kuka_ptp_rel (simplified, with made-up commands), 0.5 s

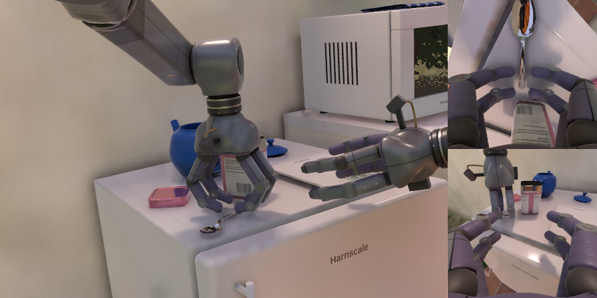R joints 76 57 -131 131 -45 -61 -153, 523 -14 926, 87 42 -26, 44 -90 0, 92, tips 22 -56 176, 22 56 176, -22 56 176, -22 -56 176. L joints 99 35 -119 82 -78 68 77, 637 113 857, 0 0 -100, 83 56 0, 24, tips 22 22 156, 22 -21 156, -22 -22 156, -22 21 156. Torso joints 632. Camera -113 542 1178, 85 -47 -23, -51 -86 -9

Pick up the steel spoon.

R: GRIP(92.1)
L: PTP_REL {A1 -0.88, A2 -0.35, A3 -0.19, A4 -0.54, A5 -0.33, A6 -0.74, A7 -0.04}
L: GRIP(10.1)
L: SET_thumb({thumb_x 0.0, thumb_y -7.3, thumb_z -0.1})
L: SET_index({index_x 0.0, index_y 8.9, index_z 0.0})
L: SET_middle({middle_x 0.0, middle_y 8.1, middle_z 0.0})
L: SET_ring({ring_x 0.0, ring_y -8.9, ring_z 0.1})
